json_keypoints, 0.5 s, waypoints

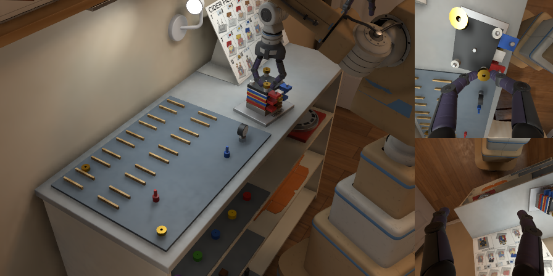R 387 -134 267, 0 0 -100, 0 100 0, 126, tips 0 -74 146, 0 74 147. L 386 230 132, 0 0 -100, -84 -54 0, 19, tips 0 18 146, 0 -18 147. Base. Camera -532 1046 871, 66 -43 -62, -54 -84 0
{"right": {"points": [387.2, -133.8, 386.9, 386.9, -207.1, 267.0, 387.0, -61.0, 266.7], "thumb": [0.0, -74.4, 146.1], "index": [0.0, 73.7, 146.7]}, "left": {"points": [385.4, 230.1, 252.0, 369.2, 219.5, 132.0, 402.0, 240.8, 132.0], "thumb": [0.0, 18.2, 146.0], "index": [0.0, -17.5, 146.8]}, "base": [0.0, 0.0, 0.000]}

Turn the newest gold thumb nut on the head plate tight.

{"right": {"points": [387.3, -133.7, 386.9, 387.1, -207.0, 267.0, 387.1, -60.9, 266.7]}, "left": {"points": [385.5, 230.2, 252.3, 363.3, 215.8, 132.2, 408.2, 244.6, 132.3], "thumb": [0.0, 24.6, 146.0], "index": [0.0, -24.8, 146.8]}}
